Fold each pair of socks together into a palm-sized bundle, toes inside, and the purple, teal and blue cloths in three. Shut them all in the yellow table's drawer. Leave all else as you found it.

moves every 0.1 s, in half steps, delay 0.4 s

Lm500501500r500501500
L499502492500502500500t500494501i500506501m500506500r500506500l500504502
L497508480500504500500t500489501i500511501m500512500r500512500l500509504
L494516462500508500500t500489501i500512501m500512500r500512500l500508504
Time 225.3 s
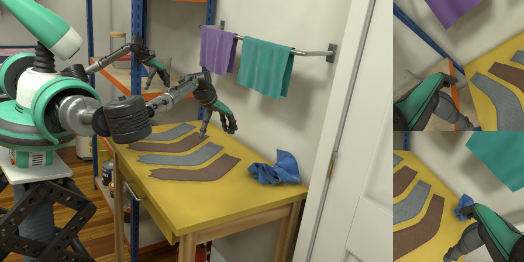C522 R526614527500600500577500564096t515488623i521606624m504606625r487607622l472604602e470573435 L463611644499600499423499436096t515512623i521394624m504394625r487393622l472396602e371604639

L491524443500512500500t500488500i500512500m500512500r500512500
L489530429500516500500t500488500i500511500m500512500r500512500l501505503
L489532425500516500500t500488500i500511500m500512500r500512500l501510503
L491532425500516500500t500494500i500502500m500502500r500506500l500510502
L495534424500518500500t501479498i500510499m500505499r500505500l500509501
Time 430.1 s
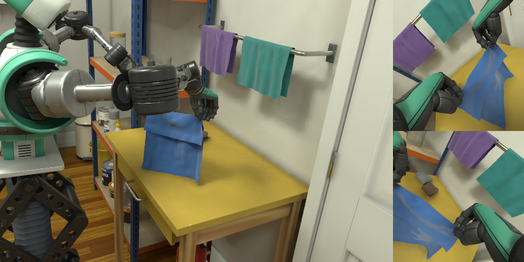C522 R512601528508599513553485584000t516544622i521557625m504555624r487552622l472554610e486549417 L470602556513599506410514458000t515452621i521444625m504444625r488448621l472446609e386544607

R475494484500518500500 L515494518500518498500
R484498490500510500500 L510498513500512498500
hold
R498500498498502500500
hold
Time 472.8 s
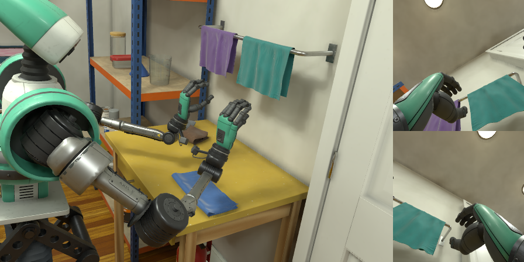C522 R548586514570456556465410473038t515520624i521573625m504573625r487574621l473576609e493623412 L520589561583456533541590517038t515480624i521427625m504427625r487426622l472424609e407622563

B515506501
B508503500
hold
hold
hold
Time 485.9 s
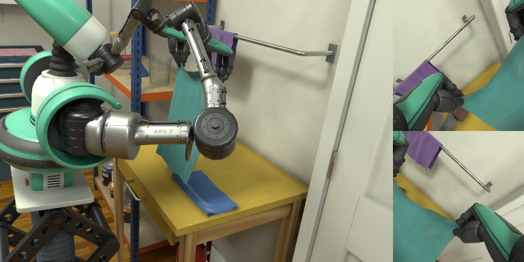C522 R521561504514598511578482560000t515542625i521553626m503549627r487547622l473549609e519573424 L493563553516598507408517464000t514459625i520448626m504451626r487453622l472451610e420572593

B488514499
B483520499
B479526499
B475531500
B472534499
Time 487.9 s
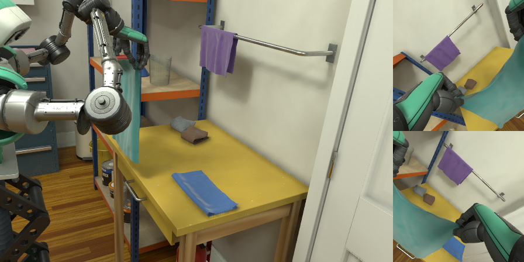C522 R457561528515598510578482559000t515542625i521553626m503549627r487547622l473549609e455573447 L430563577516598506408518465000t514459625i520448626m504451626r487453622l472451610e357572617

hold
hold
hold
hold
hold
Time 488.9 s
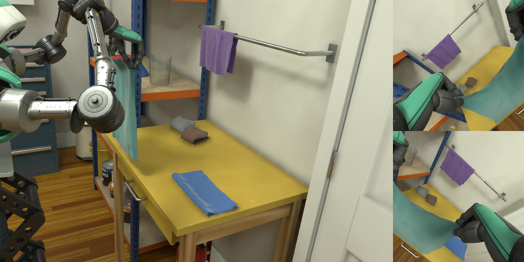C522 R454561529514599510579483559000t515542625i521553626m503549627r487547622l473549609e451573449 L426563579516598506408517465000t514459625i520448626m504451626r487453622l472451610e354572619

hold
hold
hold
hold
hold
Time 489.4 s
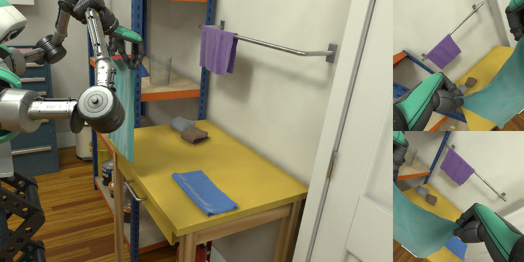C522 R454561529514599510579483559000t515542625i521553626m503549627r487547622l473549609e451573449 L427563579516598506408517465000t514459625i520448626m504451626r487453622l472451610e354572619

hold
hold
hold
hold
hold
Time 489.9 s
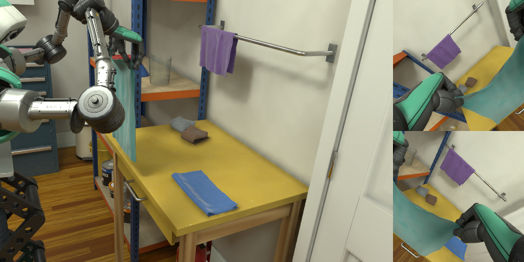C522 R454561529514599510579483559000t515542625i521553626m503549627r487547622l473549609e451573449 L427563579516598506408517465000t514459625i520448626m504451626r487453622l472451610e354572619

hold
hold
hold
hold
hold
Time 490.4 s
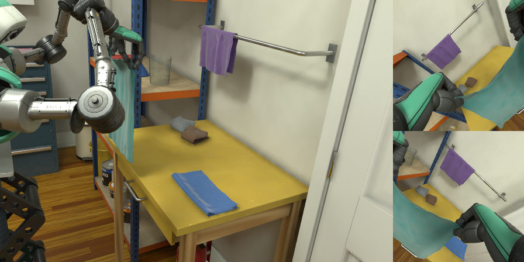C522 R454561529514599510579483559000t515542625i521553626m503549627r487547622l473549609e451573449 L427563579516598506408517465000t514459625i520448626m504451626r487453622l472451610e354572619

hold
R495508497 L496508499
R493520495e497502478 L489520496e481500509
R491536491500498500500e494502460 L485536494500498500500e468498513
R488548490e493504451 L483548494e456502517
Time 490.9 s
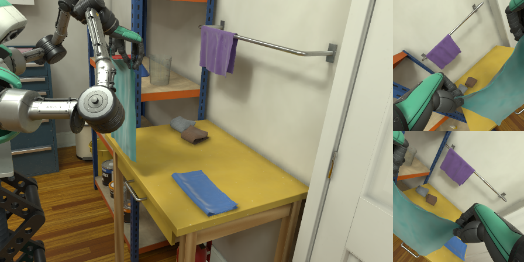C522 R454561529514599510579483559000t515542625i521553626m503549627r487547622l473549609e451573449 L427563579516598506408517465000t514459625i520448626m504451626r487453622l472451610e354572619

R493560493e491510453 L489560496e458506514
R498564498498500502500e493518465 L498564498498500502500e468516513
R504564501497500505500 L504562501497500505500
R509558505497500507500 L509556507497500507500
R520540511497500505500 L520540511497500507500
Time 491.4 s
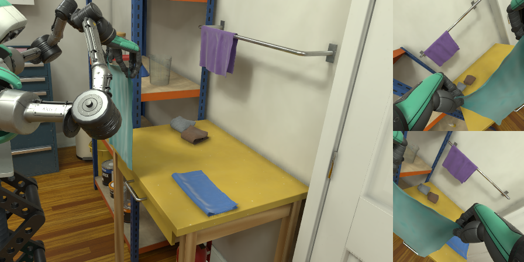C522 R452570527514598511578483560000t515542625i521553626m503549627r487547622l473549609e450574442 L424571578516598507408518464000t514459625i520448626m504451626r487453622l472451610e348572621

R531524518497500505500 L531524518497500507500
R546514525497500505500 L546514525499500506500
R558512534497500505500 L558510534499500504500
R564512537497500505500 L564510537499500504500
R566512536496500503500 L566512536499500504500
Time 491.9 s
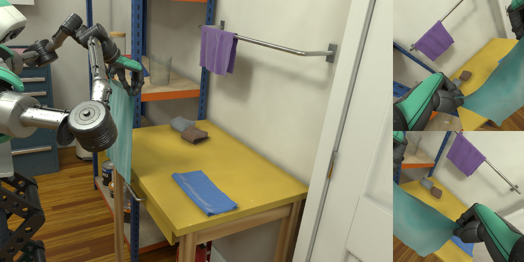C522 R455583529510599508579487560000t515542625i521553626m503549627r487547622l473549609e449579436 L426585579512599504408513463000t514459625i520448626m504451626r487453622l472451610e343577623

R560516533496500503500 L560516533499500504500
R551524529498500502500 L551522529498500502500
R544532526500500502500 L544532526498500502500
R540540522498500502500 L540540522498500502500
R538546521 L538546523
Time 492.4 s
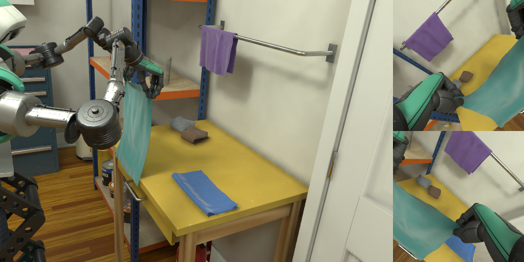C522 R470587537506600504579493561000t515542625i521553626m503549627r487547622l473549609e451581444 L442588588507600503407507463000t514459625i520448626m504451626r487453622l472451610e350579620

R536548523498500502500 L538548523500500502500
R538548523498500502500 L538548523499500504500
R538546521498500502500 L539544520
R538546521498500502500 L538546521498500502500
R538546521498500502500 L538546521498500502500
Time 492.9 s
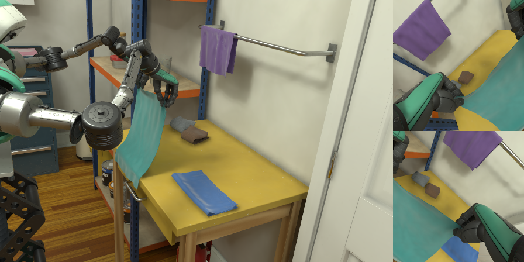C522 R481597544503600502579496561000t515542625i521553626m503549627r487547622l473549609e451584450 L453599594504600501407504463000t514459625i520448626m504451626r487453622l472451610e355582618

R536546521 L536546521500500502500
R536548521 L538546521
R535548519500500500500 L536544521
R535546519 L536546521
R535546519 L536546521500498500500
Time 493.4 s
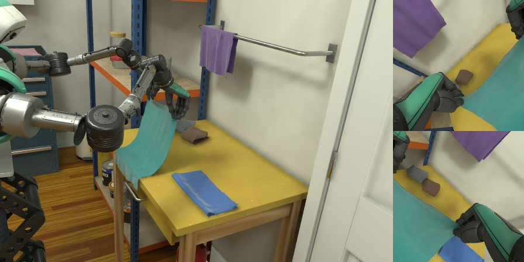C522 R491609550500600500579500561000t515542625i521553626m503549627r487547622l473549609e451588456 L463611600500600500407500464000t514459625i520448626m504451626r487453622l472451610e361587615

R536548521 L535546519
R536548521 L535546519
R535546519 L536548521
R533546519 L535546519
R529544518 L531542518
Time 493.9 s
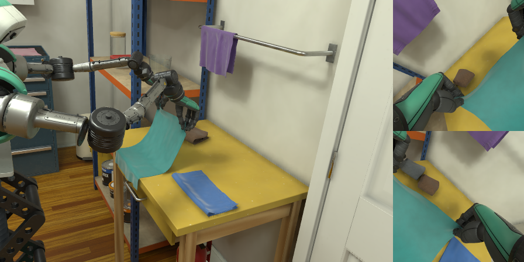C522 R501622555499600500579501561000t515542624i521553626m503549627r487547622l473549609e450592462 L472623605499600500407499463000t514459625i520448626m504451626r487453622l472451610e366590611

R522534513 L524532515
R515520508 L516522510
R509508503 L507510503
R502502502
hold
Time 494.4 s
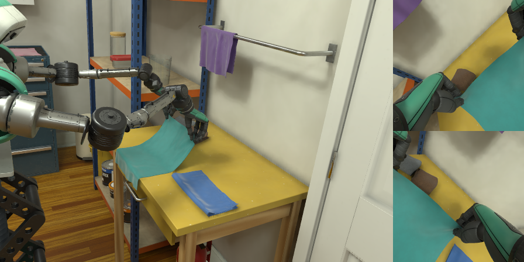C522 R510634560499600500579501561000t515542624i521553626m503549627r487547622l473549609e448595471 L481635610499600500407499463000t514459625i520448626m504451626r487453622l472451610e373594605

hold
hold
hold
L500498502
R500498500 L502498502
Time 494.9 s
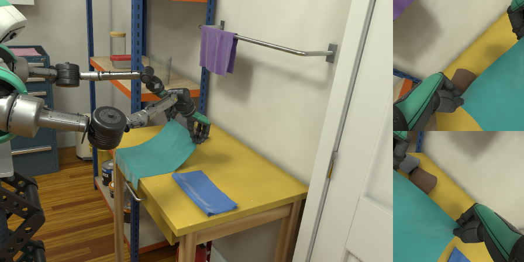C522 R511636561500600500579500561000t515542625i521553626m503549627r487547622l473549609e447595474 L482637611500600500407500463000t514459625i520448626m504451626r487453622l472451610e375594603

hold
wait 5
R504500499500500498500 L504500501500500498500
R508500501501500496500 L510502502501500496500
R514502502503500495500 L519502503503500493500
R520506501505500493500 L525504504503500491500
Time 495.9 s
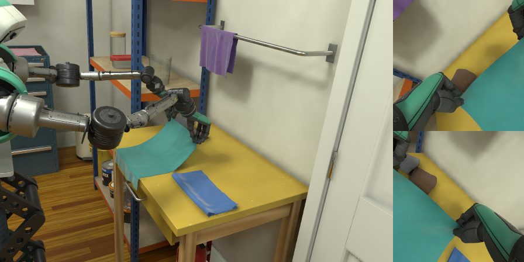C522 R511636561500600500579500561000t515542625i521553626m503549627r487547622l473549609e447595474 L483637611500600500407500463000t514459625i520448626m504451626r487453622l472451610e375594603

R525506502507500493500 L531504505505500491500
R525504502507500491500 L531504505505500491500
R525504502507502491500 L531504505504500489500
R522504501507500491500 L529504506502500490500
R516504502505500493500 L523502505503500491500
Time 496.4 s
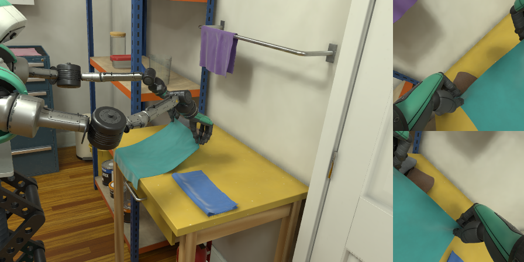C522 R515636562504600503579495561000t515542625i521553626m503549627r487547622l473549609e447596474 L487638612505600502407505463000t514459625i520448626m504451626r487453622l472451610e377594601

R510502500503500495500 L514500502
R504500501 L506500501502500498500
hold
hold
hold
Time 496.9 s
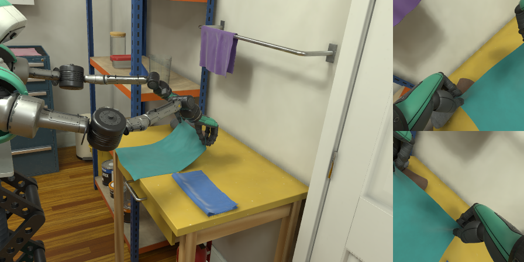C522 R521638562511599508578487561000t515542625i521553626m503549627r487547622l473549609e447597475 L495639614512599505408513463000t514459625i520448626m504451626r487453622l472451610e381594595

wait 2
R495500497498500502500 L493498497500500502500
R487500492 L487496492499500504500e488496516
R476502485499500504500e508502471 L475496484499500504500e478500528
R468504478 L464496479
R462502475500500500500 L460500474500500498500
R457506472503500495500 L458506474501500496500
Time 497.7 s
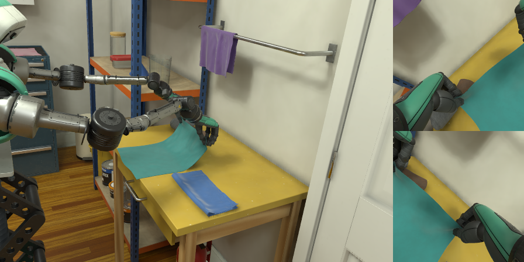C522 R521638562511599508578487561000t515542625i521553626m503549627r487547622l473549609e447597475 L495639614512599505408513463000t514459625i520448626m504451626r487453622l472451610e382594595

R457506472505500493500 L455508472503500491500
R459508472507500491500 L455510472502500490500
R460512474507500491500 L457514472504500489500
R460514476509500491500 L460516474504502489500
R462516475509500491500 L460520474504502489500
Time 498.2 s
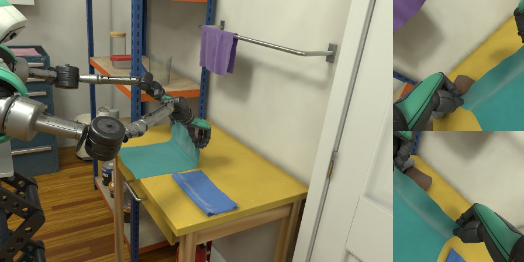C522 R513639557511599508579486560000t515542625i521553626m503549627r487547622l473549609e448600463 L487639608513599505408514463000t514459625i520448626m504451626r487453622l472451610e373597604

R464522475507500491500 L462522475502500490500e460516518
R466526477507500491500e487514455 L464528477504500489500
R468532478509498491500 L466532479504500487500
R471534480509500491500 L468536478504500487500
R471536482507500491500 L471536482504500489500
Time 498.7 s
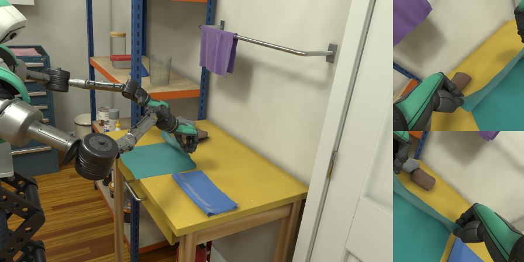C522 R503642550520597515577475559000t515542625i521553626m503549627r487547622l473549609e446606448 L476643602523597509410525464000t514459625i520449626m504452626r487453622l472451610e360603611

R474534486507500491500 L473538484504500489500
R476534487507500491500 L476538487504500489500
R482528491507500493500 L482530491503500491500
R489518494 L489520494503500493500
R495508497502500498500 L495512497
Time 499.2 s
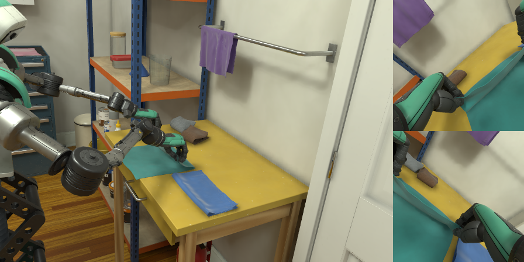C522 R495650545528593522574464557000t515542625i521553626m503549627r487547622l473549609e442611438 L468651596533593513413536466000t514459625i520449626m504452626r487453622l472451610e351609613

hold
R500500500
hold
hold
hold
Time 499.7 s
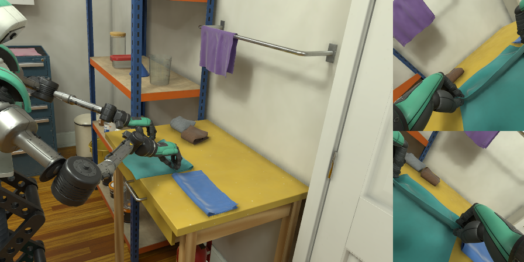C522 R491656543533591526572458555000t515542625i521553626m503549627r487547622l473549609e438615434 L464658594540590516416543467000t514459625i520449626m504452626r487453622l472451610e346614612

hold
L500502502
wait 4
R498498498m501493496 L496498499
R495496497t501510496i500495498m501499498r500505501l498505501 L493496497t502489495i500505498m500500498r500495500l499495501
R495496497t500493499i501509500m500512499r499517501l497516501 L493496497t501505499i501491500m499487500r499486501l498484501
R493496497t500480500i500518500m500525501r499522501l499523501 L495496497t501518500i501481501m499474502r500477501l499477500
R493496497t500477500i500519499m501519499r500522500l500518500 L495494497t502520500i500478500m500479500r500482500l501479499
R493496497m501514499r501511499l501509499 L495494495t501517500i500483499m500486499r501491499l501488499
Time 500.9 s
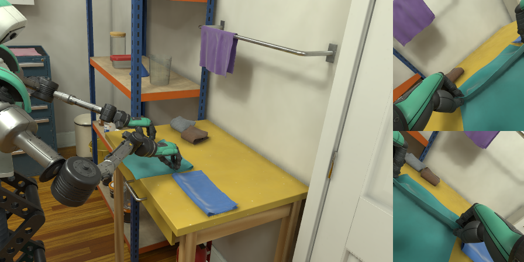C522 R491656543533591526572458555000t515542625i521553626m503549627r487547622l473549609e438615434 L463658594539591516416542467000t514459625i520449626m504452626r487453622l472451610e346614612

R495496497t500493500r501506499l502506498 L493496495i500493499r501493499l501494499
R495498495i500501500 L493500497t500502500
R493498495 L493500497
R493498497 L493498497
R491492495 L491490495
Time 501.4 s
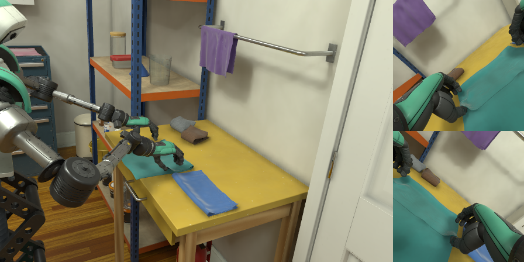C522 R489655542533591526572458555037t515521624i521573625m504572625r487572622l471572610e438615432 L462657593539591516416543467036t515479624i521427626m504428626r487431622l472426610e345614613

R489484494 L489484494
R484474490 L484474490
R482470491 L482470489e492484511
R487480494 L487480492
hold
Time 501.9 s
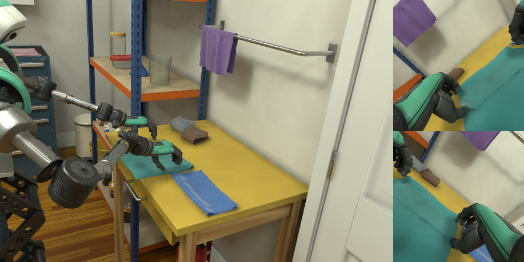C522 R488654541533591526572458555038t515520624i521573625m504573625r487574622l473576609e438614431 L460656592539591516416543467038t515480624i521426626m504426625r488426622l472424609e343614613

L500500500
R500500500
hold
hold
hold
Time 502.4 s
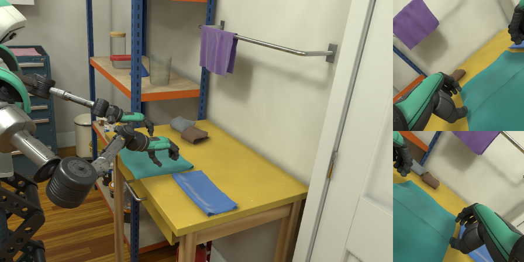C522 R485649540533591526572458555038t515520624i521573625m504573625r487574622l473576609e438613429 L457651590539590516416543467038t515480624i521426626m504426625r488426622l472424609e342612615

L500498498
hold
L500498500
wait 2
R493496497501500496500 L491496497501500496500
R485492492505500491500e493496483 L480494491503500491500
R473488484510500486500e486500472 L467490485506500485500
R460488478515500481500e478504463 L457488480509500478500
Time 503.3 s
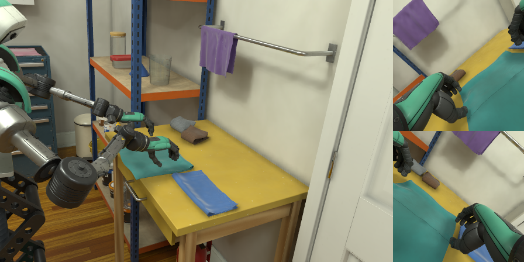C522 R485649539533591526572458555038t515520624i521573625m504573625r487574622l473576609e438613428 L457651590539591516416542467038t515480624i521426626m504426625r488426622l472424609e342612615

R452490475517500479500e472510460 L448490476510500474500
R449492473517500477500 L445492474510500474500
R447498472517500477500 L443498472510500474500
R445504470519500477500 L441504471510500472500
R443508468519500477500 L439510469512500472500
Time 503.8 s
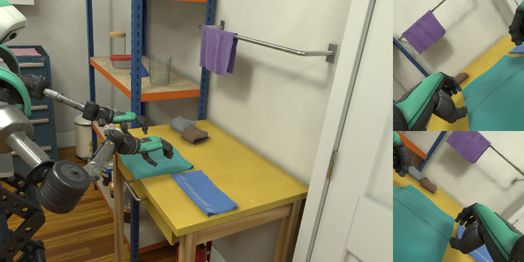C522 R479647536543584533566446551038t515520624i521573625m504573625r487574622l473576609e435613423 L450649587550584520422554469038t515480624i521426626m504426625r488426622l472424609e336613615

R441512469519500477500 L438514467512500472500e462514490
R443516470517500477500 L443516470510500474500
R449520473515500480500 L452520475509500476500
R458536476512500484500 L463538481507500481500
R465552481508500489500e484520502 L472550486506500485500
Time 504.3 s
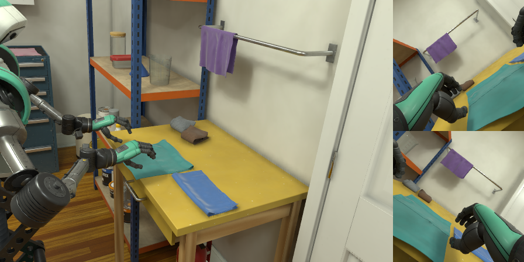C522 R465647529559567546553426541038t515520624i521573625m504573625r487574622l473576609e426616413 L436648580569567528438574476038t515480624i521426626m504426625r488426622l472424609e322618614

R478552487505500491500 L482550491505500491500
R487538494503500495500 L491538495
R493522497 L496522499500500498500
R498508498500500500500
hold
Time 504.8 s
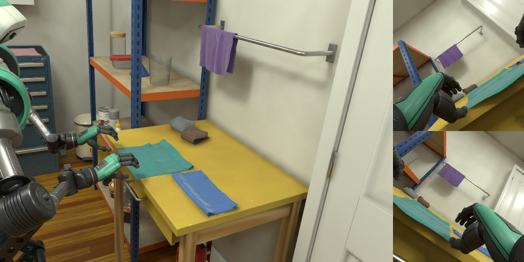C522 R454655523568552552541414532038t515520624i521573625m504573625r487574622l473576609e418620410 L425656574580551532452586481038t515480624i521426626m504426625r488426622l472424609e317623610

hold
hold
hold
L502500502
hold
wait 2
